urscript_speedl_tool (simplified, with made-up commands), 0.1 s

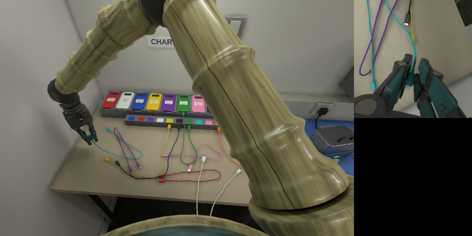R -368 572 460, 8 99 -8, -78 1 -63, 14. Base. Camera 1495, 0 70 71, 100 0 0

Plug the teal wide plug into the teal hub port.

speedl(in_tool([0.171, 0.026, -0.163, -0.13, 0.07, 0.69]), a=5)
rq_move(255)
set_base([0.000, 0.000, 0.00])
